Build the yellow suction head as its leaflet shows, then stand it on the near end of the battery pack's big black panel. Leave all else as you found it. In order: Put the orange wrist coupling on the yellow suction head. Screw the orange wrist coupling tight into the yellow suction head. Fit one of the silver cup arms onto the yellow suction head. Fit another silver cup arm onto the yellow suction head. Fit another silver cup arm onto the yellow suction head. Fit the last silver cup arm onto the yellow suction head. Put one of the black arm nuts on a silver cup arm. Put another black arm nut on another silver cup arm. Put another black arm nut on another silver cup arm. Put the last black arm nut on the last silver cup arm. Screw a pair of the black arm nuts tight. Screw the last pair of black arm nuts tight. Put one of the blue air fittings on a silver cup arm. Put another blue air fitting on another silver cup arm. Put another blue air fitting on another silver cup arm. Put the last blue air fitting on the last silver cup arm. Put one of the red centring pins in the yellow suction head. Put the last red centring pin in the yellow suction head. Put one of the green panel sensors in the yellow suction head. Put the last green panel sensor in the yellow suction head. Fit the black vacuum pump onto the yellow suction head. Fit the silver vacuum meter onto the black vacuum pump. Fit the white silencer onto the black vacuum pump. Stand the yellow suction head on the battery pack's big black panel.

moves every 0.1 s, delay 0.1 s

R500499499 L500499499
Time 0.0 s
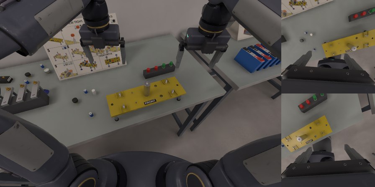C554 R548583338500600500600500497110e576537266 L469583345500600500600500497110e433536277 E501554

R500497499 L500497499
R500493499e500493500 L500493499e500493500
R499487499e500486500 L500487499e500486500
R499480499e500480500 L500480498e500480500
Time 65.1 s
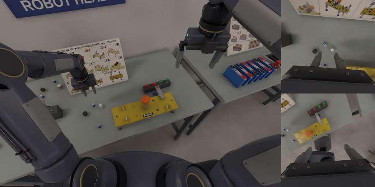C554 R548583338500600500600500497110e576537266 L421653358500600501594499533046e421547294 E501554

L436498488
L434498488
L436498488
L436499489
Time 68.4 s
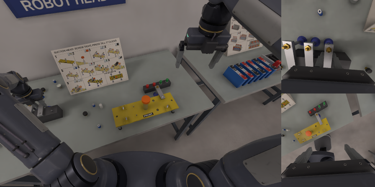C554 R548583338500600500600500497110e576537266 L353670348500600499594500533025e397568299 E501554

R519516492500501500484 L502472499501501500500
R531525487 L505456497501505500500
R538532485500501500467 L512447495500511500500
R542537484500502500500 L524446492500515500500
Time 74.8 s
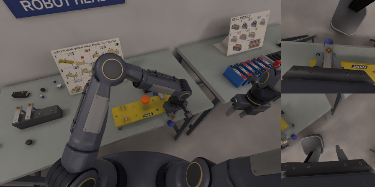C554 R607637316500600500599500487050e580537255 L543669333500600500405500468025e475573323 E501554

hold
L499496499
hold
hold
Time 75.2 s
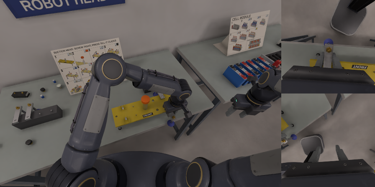C554 R607637316500600500599500487050e580537255 L543669333500600500405500468025e474573322 E501554

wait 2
L500497499499500500500
hold
L500498499
L499500499
L499502499
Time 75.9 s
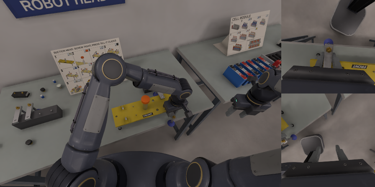C554 R607637316500600500599500487050e580537255 L543668333500600499405499468025e475573323 E501554

L499504499
L499505499500501499500
hold
L499499499500500500500
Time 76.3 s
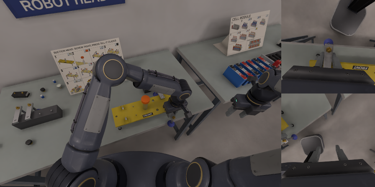C554 R607637316500600500599500487050e580537255 L543670333501600499405500469025e475573323 E501554

hold
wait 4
L499499499500500500512
hold
hold
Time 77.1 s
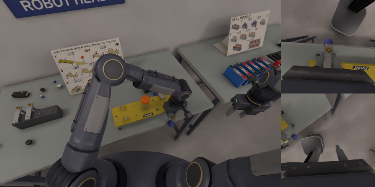C554 R607637316500600500599500487050e580537255 L543670333500600499405500469025e475573323 E501554

hold
hold
L499491499
L498479499500499500500
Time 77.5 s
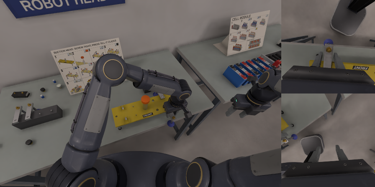C554 R607637316500600500599500487050e580537255 L543670333500600498405500469037e475573323 E501554

L486469496500495500500
L469467493500489500500
L452473490500484499500
L443482488500482500503
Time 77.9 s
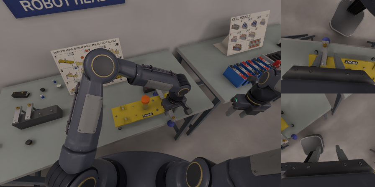C554 R607637316500600500599500487050e580537255 L535657331501600499409500459037e462562318 E501554

L438491487500479500500
L437495487500477501500
L437497486499475501500
L437498486500474500503
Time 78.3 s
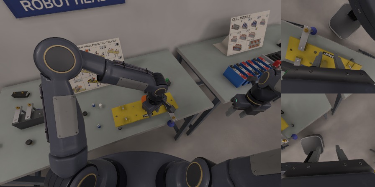C554 R607637316500600500599500487050e580537255 L510654326501600499426500433040e444550308 E501554

L436499487500473500500
L436498487500471501500
L437498486499470501500
L439498487499470500500
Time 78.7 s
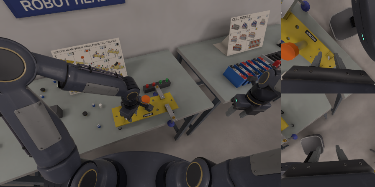C554 R607637316500600500599500487050e580537255 L483653321501600500460500408041e428543291 E501554

L438498488500469500503
L438498490500468501500
L438498493500468501500
L436498496500467501500
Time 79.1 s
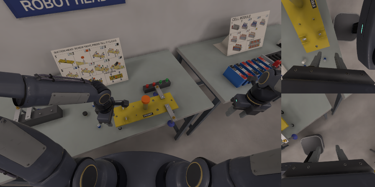C554 R607637316500600500599500487050e580537255 L457653317501600500506500400044e420539271 E501554

L437499499500468501500
L437499503500467501500
L439499507500468501503
L437499511499468501500
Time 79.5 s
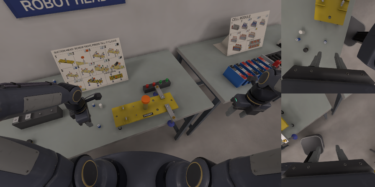C554 R607637316500600500599500487050e580537255 L434652317501600501546500411044e419538264 E501554

L438499514499469500500
L439499516500469501500
L439500516500469501500
L439500517500470501500
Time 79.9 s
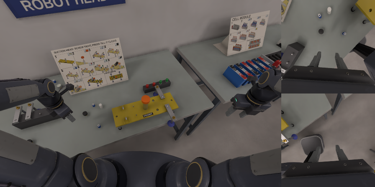C554 R607637316500600500599500487050e580537255 L404652324501600500585500447047e415540269 E501554

L439500517500472501500
L439499517500473501500
L439499517500474501500
L440500517501476501500
